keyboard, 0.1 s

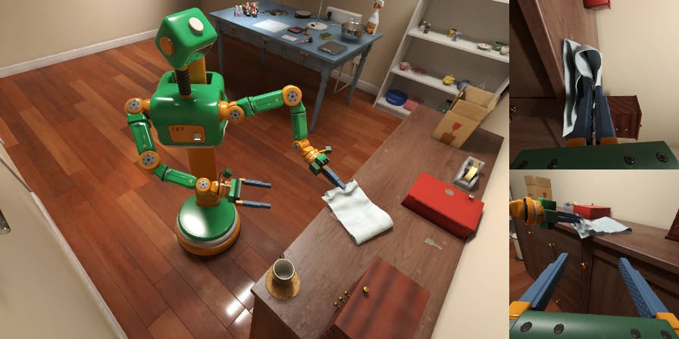R 80 724 563, 99 11 -6, -6 0 -100, 80. L 354 714 605, 59 17 -79, 10 -99 -14, 3. Camera 1554, 3 72 69, 100 -5 0

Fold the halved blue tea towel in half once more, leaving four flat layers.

L> a1 f3 w3 e1
